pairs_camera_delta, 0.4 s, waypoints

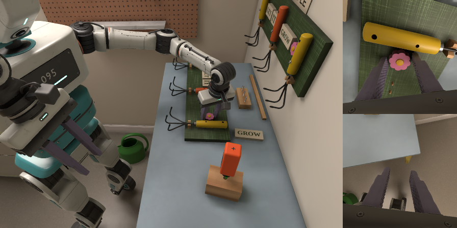R -190 107 482, 38 68 63, -38 74 -56, 40. L 161 8 891, -2 53 85, -95 25 -18, 49. Base. Camera 1545, -5 -70 -71

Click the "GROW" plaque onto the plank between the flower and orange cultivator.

R: position x=+0 y=+0 z=+0 | L: position x=-2 y=-18 z=-17 rotation rx=+0.0 ry=+0.0 rz=+0.1 | base forward=+0 left=+0 turn_left=+0.0
